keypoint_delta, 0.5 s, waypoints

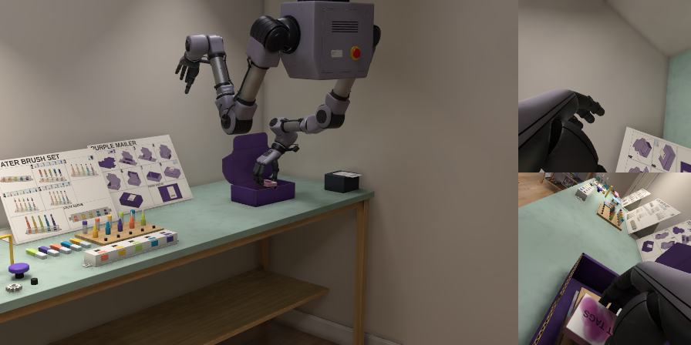R 35 612 2890, -5 100 -4, -82 -6 -57, 45, tips 14 15 124, 23 75 126, 5 75 125, -13 75 122, -33 70 110. L -275 197 2709, -31 93 22, 2 24 -97, 96, tips 15 19 119, 27 -112 121, 5 -114 121, -17 -114 118, -41 -109 99. Base. Camera 693, 0 19 98, 100 0 0

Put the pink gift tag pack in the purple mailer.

R494542499496497498520503514t502516498i499492499m500495499r500498500l500500500 L502501500498500501497499501t500499500i500500500m500501500r500501500l500500500 B500500500
